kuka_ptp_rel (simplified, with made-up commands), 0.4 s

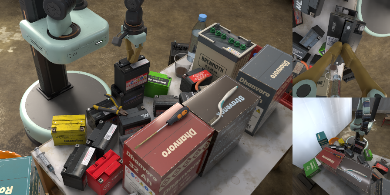R joints -29 19 118 0 43 127, 287 124 226, 1 0 -100, -99 15 -1, 0. Torso joints 350. Camera 898 -480 915, -46 52 -72, 70 71 7

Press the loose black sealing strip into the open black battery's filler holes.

PTP_REL {A1 0.09, A2 -0.31, A3 -0.41, A4 -0.04, A5 0.39, A6 -0.07}
GRIP(0.4)
